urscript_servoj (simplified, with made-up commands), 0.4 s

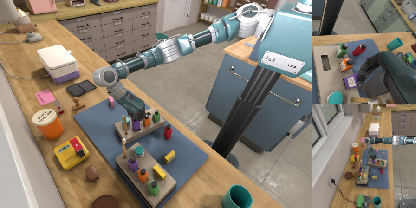R joints 53 45 -36 50 86 -110 -117, 531 -370 139, 1 -1 -100, -44 90 -1, 10, tips 15 33 124, 24 59 125, 6 57 125, -10 43 56, -22 42 51. Torso joints 857. Camera 880 -25 696, -59 -41 -70, -61 79 6
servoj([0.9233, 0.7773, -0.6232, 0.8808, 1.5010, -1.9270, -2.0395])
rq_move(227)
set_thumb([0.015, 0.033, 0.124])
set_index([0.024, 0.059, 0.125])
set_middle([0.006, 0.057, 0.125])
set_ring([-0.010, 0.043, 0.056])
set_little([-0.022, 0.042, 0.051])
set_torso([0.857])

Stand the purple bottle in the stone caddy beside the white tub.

servoj([0.8961, 0.7822, -0.6133, 0.8917, 1.5072, -1.9029, -2.0540])
rq_move(255)
set_thumb([0.016, 0.044, 0.121])
set_index([0.023, 0.055, 0.124])
set_middle([0.006, 0.052, 0.123])
set_ring([-0.010, 0.044, 0.055])
